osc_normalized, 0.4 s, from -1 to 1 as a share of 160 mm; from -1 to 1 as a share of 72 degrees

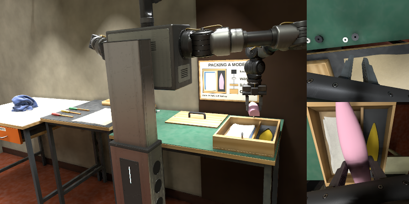R 351 -411 169, 1 0 -100, 26 -97 0, 49. L 417 384 173, 0 0 -100, -96 30 0, 22. Base. Camera -957 -665 535, 81 53 -23, 53 -84 -7

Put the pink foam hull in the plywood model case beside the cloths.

[0.000, 0.000, 0.000, 0.000, 0.000, 0.000, 0.18, -0.004, 0.001, 0.000, 0.000, 0.000, 0.000, 0.60, 0.000, 0.000, -0.132]
